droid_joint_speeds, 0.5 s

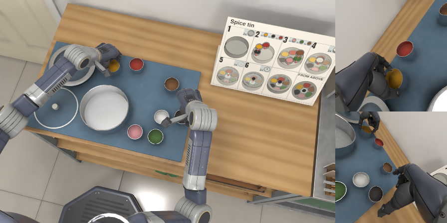R joints 56 50 -49 90 55 -85 -20, 541 -298 151, 0 0 -100, 88 47 0, 72, tips 15 -12 123, 15 105 124, 6 43 75, -10 40 67, -22 39 60. L joints 2 61 -48 42 39 -55 3, 692 20 57, 0 0 -100, -90 43 0, 37, tips 15 -8 125, 15 -76 125, 6 -44 72, -10 -40 64, -21 -39 57. Torso joints 642. Base. Camera 164 -326 1212, 31 7 -95, 23 -97 0

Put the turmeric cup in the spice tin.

[0.00, 0.00, 0.00, 0.00, 0.00, 0.00, 0.00, 0.25, 0.000, 0.000, 0.000, 0.000, 0.000, 0.000, 0.000, 0.000, 0.000, 0.000, 0.000, 0.000, 0.000, 0.000, 0.000, 0.19, 0.05, -0.04, 0.52, 0.01, -0.42, 0.15, 0.78, 0.002, -0.005, -0.002, 0.000, 0.004, 0.000, 0.000, 0.000, -0.010, 0.000, 0.000, -0.008, 0.000, 0.000, -0.006, 0.001, 0.000, 0.000, 0.000]
